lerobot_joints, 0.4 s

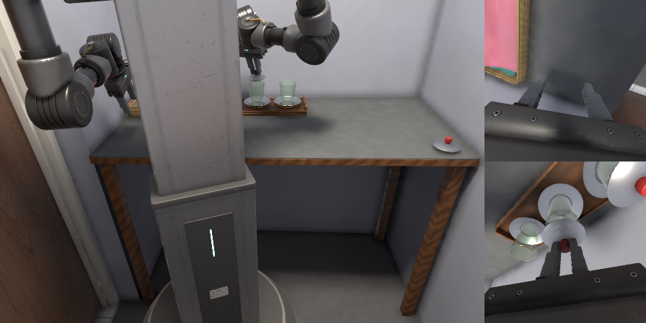R joints 12 25 -36 105 37 -99 46, 482 -321 157, 25 -28 -93, 73 68 -1, 17. L joints -10 1 -17 115 6 -86 80, 398 150 130, 32 -13 -94, -88 34 -34, 61. Torso joints 944. Base. Camera -698 55 511, 83 -21 -52, -28 -96 -5
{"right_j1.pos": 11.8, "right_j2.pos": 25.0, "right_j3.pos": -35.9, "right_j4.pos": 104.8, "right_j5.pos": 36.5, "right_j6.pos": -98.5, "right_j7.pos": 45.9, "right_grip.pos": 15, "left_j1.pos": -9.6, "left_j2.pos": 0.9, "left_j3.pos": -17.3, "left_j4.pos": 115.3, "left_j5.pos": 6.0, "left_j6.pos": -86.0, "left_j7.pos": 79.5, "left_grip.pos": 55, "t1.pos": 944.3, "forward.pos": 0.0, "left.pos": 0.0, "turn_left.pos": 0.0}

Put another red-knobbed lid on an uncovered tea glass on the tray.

{"right_j1.pos": 11.1, "right_j2.pos": 24.3, "right_j3.pos": -35.3, "right_j4.pos": 103.6, "right_j5.pos": 36.7, "right_j6.pos": -96.9, "right_j7.pos": 45.4, "right_grip.pos": 9, "left_j1.pos": -9.6, "left_j2.pos": 0.9, "left_j3.pos": -17.3, "left_j4.pos": 115.4, "left_j5.pos": 6.0, "left_j6.pos": -86.0, "left_j7.pos": 79.5, "left_grip.pos": 55, "t1.pos": 944.3, "forward.pos": -0.1, "left.pos": 0.0, "turn_left.pos": 0.0}
